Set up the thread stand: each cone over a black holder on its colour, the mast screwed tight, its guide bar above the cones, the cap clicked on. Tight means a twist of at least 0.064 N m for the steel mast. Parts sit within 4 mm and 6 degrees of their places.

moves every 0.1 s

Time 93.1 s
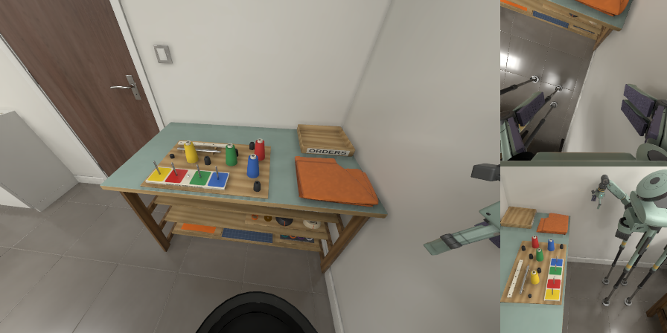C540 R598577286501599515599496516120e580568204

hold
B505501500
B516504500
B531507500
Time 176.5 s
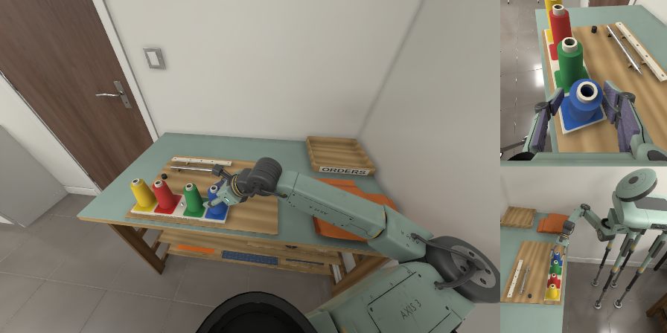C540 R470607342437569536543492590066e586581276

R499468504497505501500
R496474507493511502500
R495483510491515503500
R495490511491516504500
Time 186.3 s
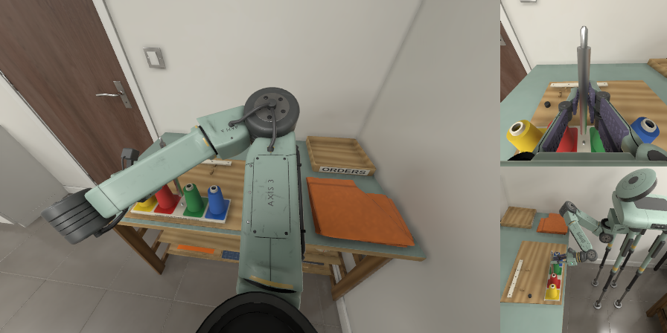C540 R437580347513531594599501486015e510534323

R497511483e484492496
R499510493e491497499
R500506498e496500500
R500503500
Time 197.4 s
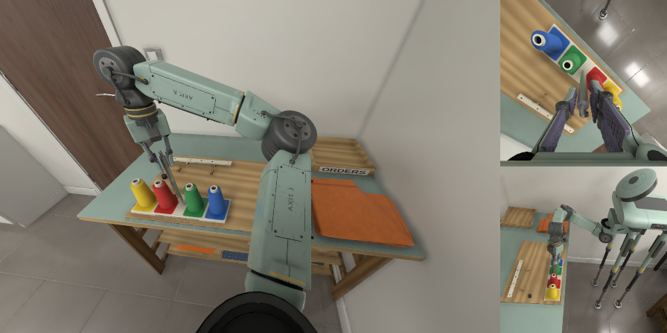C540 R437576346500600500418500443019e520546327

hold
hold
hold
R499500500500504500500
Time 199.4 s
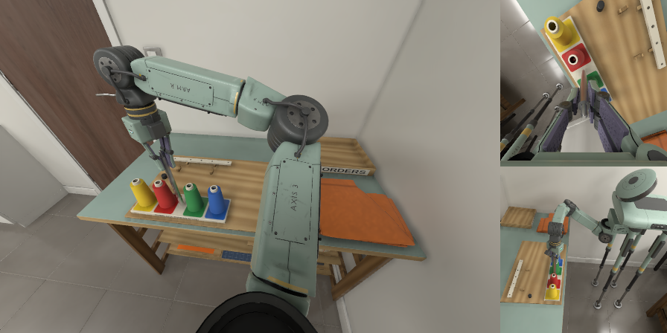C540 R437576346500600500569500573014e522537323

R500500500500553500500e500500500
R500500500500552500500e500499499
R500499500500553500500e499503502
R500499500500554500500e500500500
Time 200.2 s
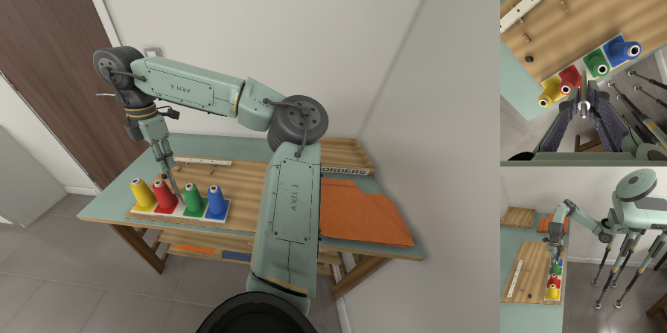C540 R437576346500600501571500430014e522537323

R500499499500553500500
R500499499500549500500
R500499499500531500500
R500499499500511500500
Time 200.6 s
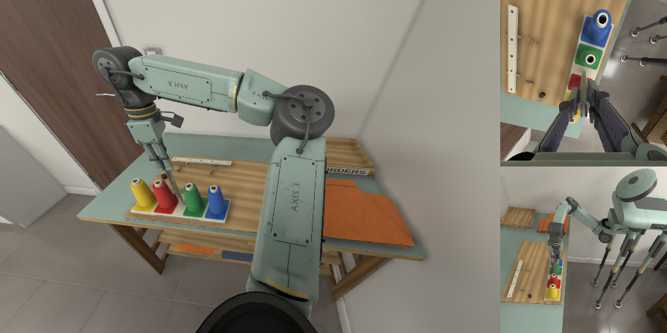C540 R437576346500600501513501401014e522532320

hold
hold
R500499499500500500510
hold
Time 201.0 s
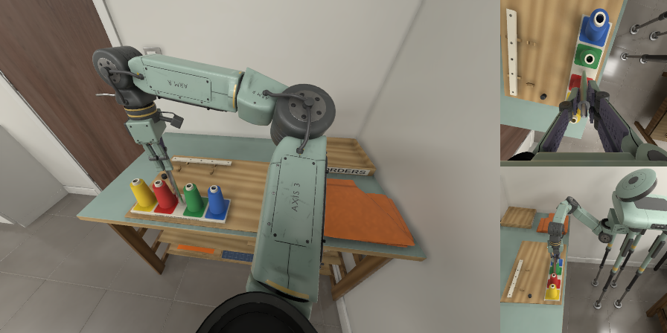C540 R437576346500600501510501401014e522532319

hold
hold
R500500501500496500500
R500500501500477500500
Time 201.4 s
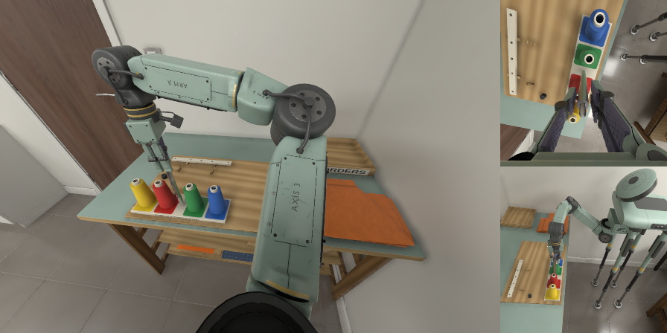C540 R437576346500600501513501401024e522532320

R500500500500457500500e499519512
R500501500499448500500
R500501500500447500500
R500500500500447500500
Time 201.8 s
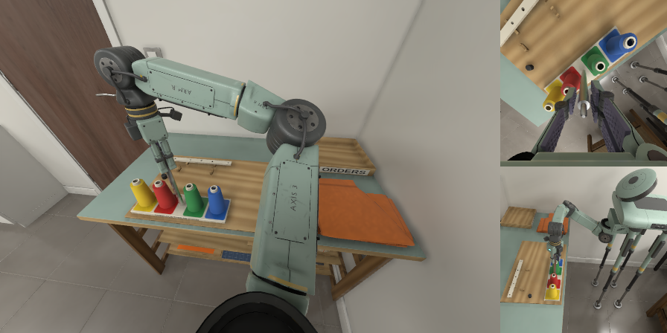C540 R437576346500600500574500433024e521540324

R500500500500447500500
R499501500500448499500
R500500500501446499500e497508504
R500500500500446500500e499504502
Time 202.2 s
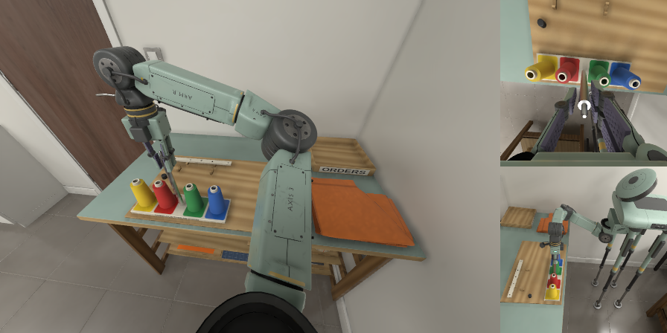C540 R437576346500600501600500506024e520545327

R500500500500446500500e499504502
R500500500500447500500e500500500
R500500500500446500500e500498499
R500500500500446500500e501497498
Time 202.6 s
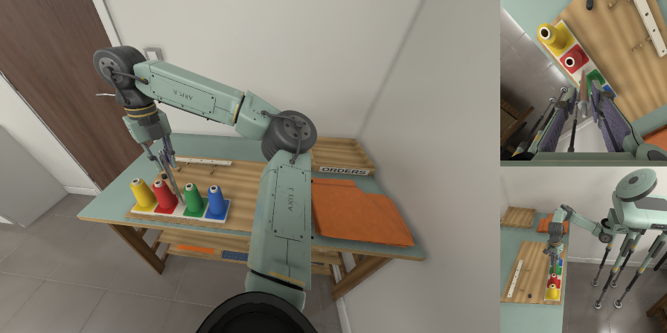C540 R437576346500600500565500576024e520546327

R500500500500447500500
R500500500500447500500e500499500
R500500500500447500500
R500500500500447500500e500499500
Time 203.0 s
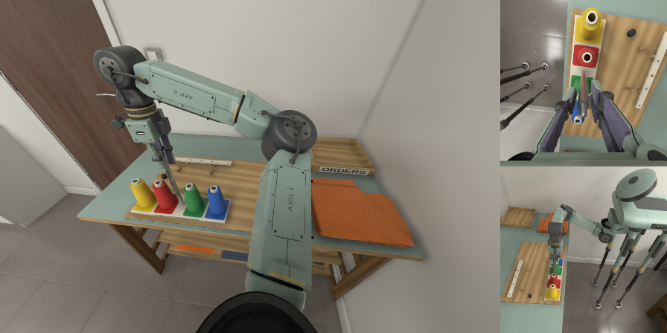C540 R437576346500600500491500600024e520546328

R500501500500447500500e500498499
R500500500501447500500e500501500
R500499500500446500500e500500500
R500500500500446499500
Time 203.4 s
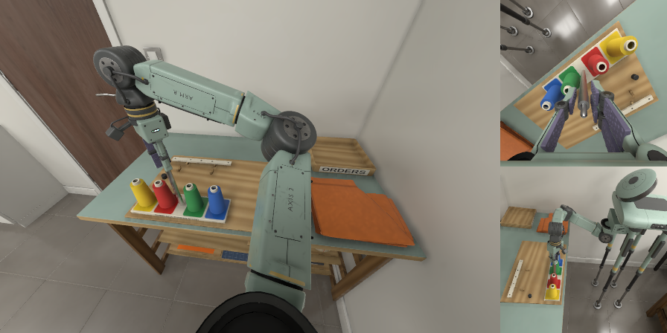C540 R437576346500600500422500563024e520546327

R500500500500446500500e500498499
R500501500500446500500
R500499500500446500500e501495498
R500500500500446500500
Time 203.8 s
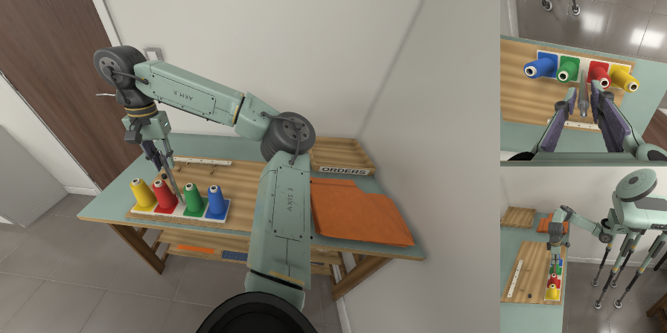C540 R437576346500600500401500488024e520546327

R500500500500450500500e500500500
R500501500500469500500
R500499500501489500500
hold
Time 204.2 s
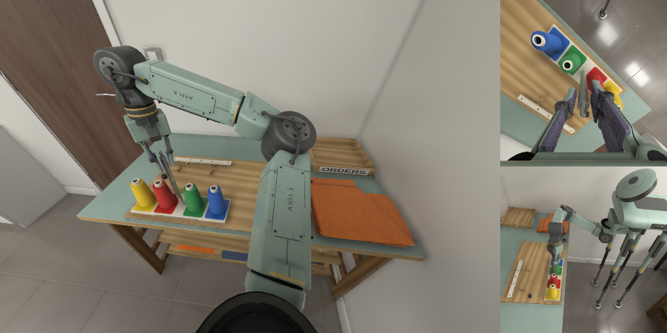C540 R437576346500600501418500443024e520546328

R500500500500500500476
hold
hold
hold
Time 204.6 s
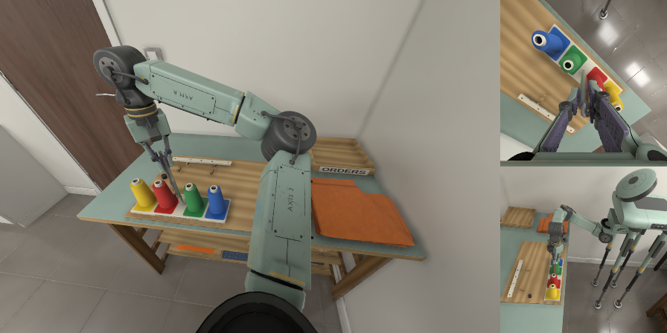C540 R437576346500600501418500443015e520546328

hold
hold
R499500500500504500500
R499500500500522500500
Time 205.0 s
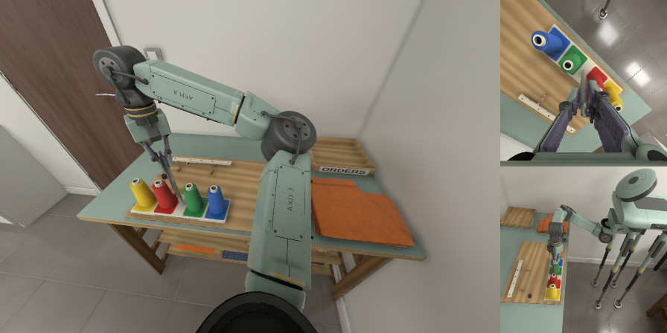C540 R437576346500600501416500445014e520546327

R500500499500542500500
R500500500500551500500
R499500500500554500500e504480489
R499500500500553500500
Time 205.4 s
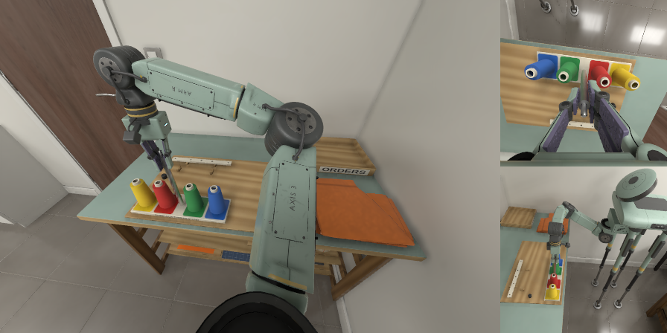C540 R437576346500600500401500512014e521540324

R499500500500554500500e502493496
R500500500500554501500e501499500
R500500500500552501500e501502501
R500500500500553500500e500500500
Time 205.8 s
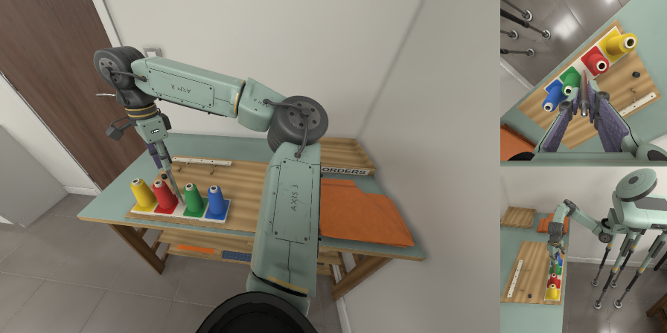C540 R437576346500600500440500580014e522538323

R499500500500553500500e499500500
R500500500500554500500e500499499
R500500500500553500500e500501500
R500500500500553500500e500498499
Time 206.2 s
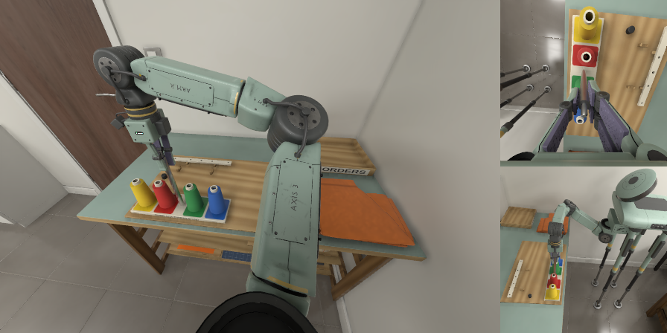C540 R437576346500600500515500599014e522537323

R500500500500553500500e500501501
R500500500500554500500e500499500
R500500500500553500500e500500500
R500499500500554500500e500504502
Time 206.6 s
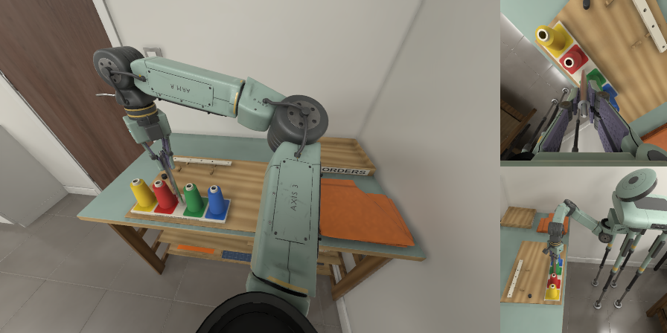C540 R437576346500600500582500558014e522537323

R500499500500553500500e500502501
R500499500500553500500e500500500
R500499500500553500500e501498499
R500499500500554500500e500500500
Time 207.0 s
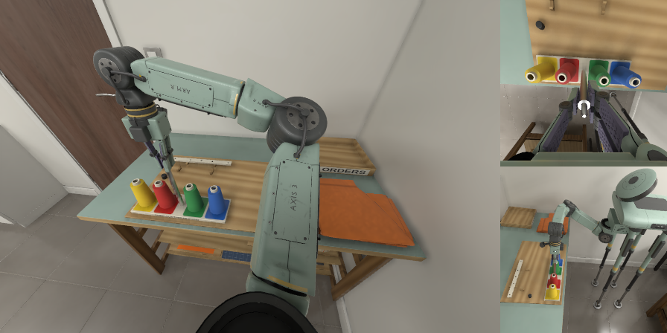C540 R437576346500600500598500482014e521538323

R500499500500553500500e501499499
R500499500500553500500e501500499
R500499499500553500500e501499499
R500499499500554500500
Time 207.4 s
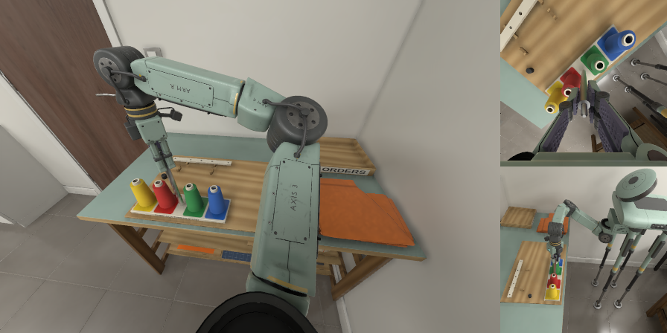C540 R437576346500600500555500417014e521537323

R500499499500549500500
R500499499500531500500
R500499499500511500500
hold
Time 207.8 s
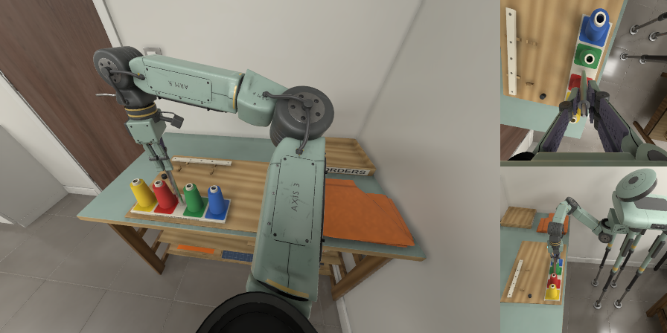C540 R437576346500600500511500401014e522533320

hold
R500499499500499500510
hold
hold
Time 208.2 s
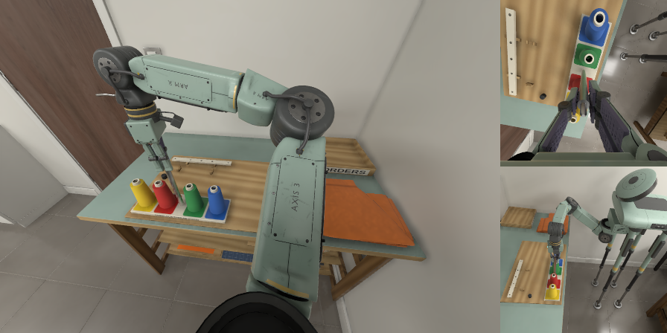C540 R437576346500600500511500401020e522532320

hold
R500501501500496500500
R500500501500478500500
R500500500500458500500e499518511
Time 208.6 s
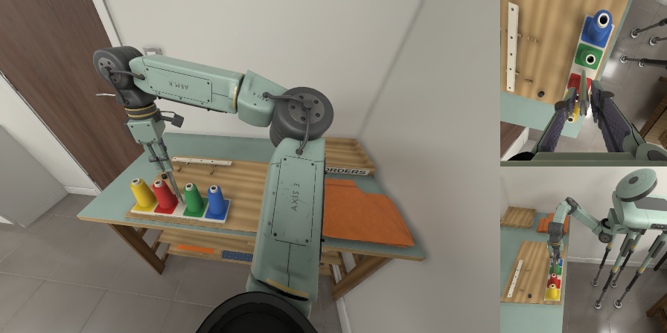C540 R437576346500600500524500403024e522534321

R499500500500448500500
R500501500500446500500
R500500500500446500500
R500500500500446500500
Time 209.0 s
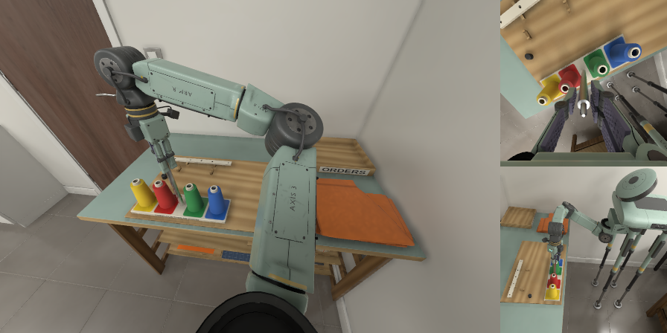C540 R437576346500600500586500449024e521542326

R500500500500447500500
R500500500500447500500e498507503
R500500500500447500500
R500500500501447500500e500500500
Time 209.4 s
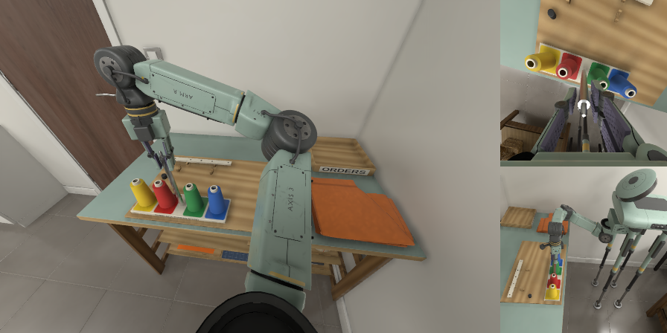C540 R437576346500600500597500526024e520546328

R500500500501447500500e500499500
R500500499500446500500e499501501
R500501500500446499500e500500500
R500500500500447500500e500498499
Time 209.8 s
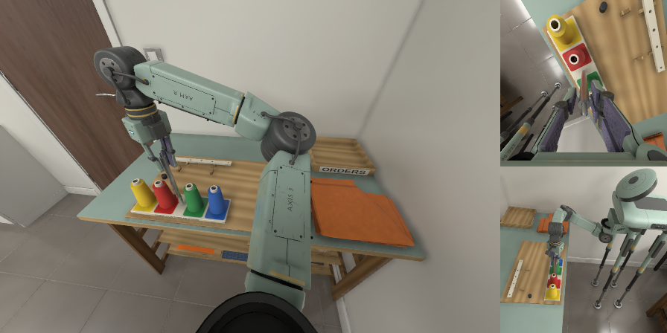C540 R437576346500600500549500587024e520546328

R500499500500447500500e501496498
R500500500500446500500
R500500500500447500500e500499500
R500501500500447500500
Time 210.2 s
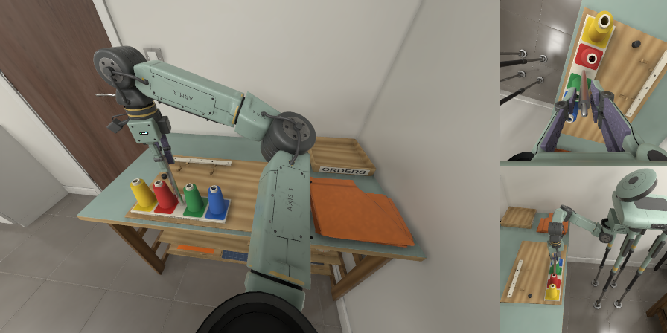C540 R437576346500600500471500596024e520546327

R500500500500447500500e500498499
R500500500500447500500e500498499
R500499500501447500500e498501501
R500500500500446500500e500499500
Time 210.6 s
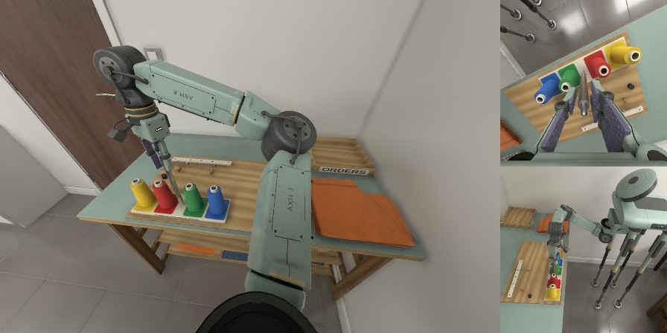C540 R437576346500600501411499546024e520547328

R500501500500447500500e499499500
R500500500500447500500e501497498
R500500500500446500500
R500499501500449500500e500497499
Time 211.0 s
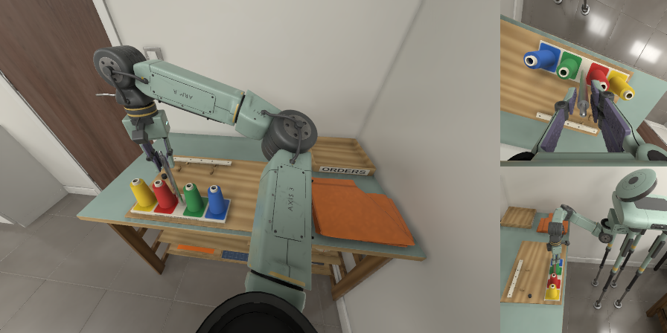C540 R437576346500600500405500469024e520546328

R500500500500468500500
hold
hold
R500500501500500500476
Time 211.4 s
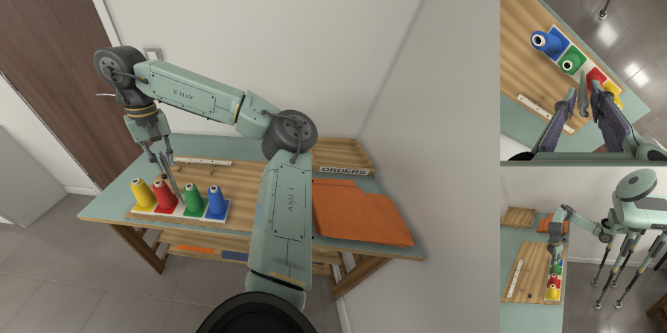C540 R437576346500600500418500443024e520546327

hold
R500500500
hold
hold
